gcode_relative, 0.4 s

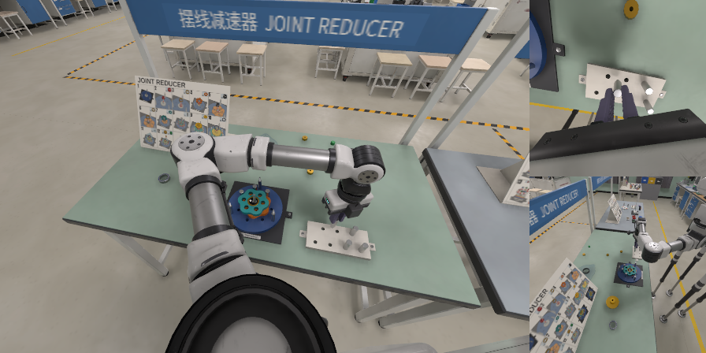R 515 -266 891, 0 0 -100, 8 -100 0, 15. Base. Head -9 49. Camera 247 -12 1419, 65 -10 -75, -15 -99 0

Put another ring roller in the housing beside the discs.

G91 G1 X32.4 Y81.4 Z30.2 A-0.1 B0.4 C19.3 S0.0
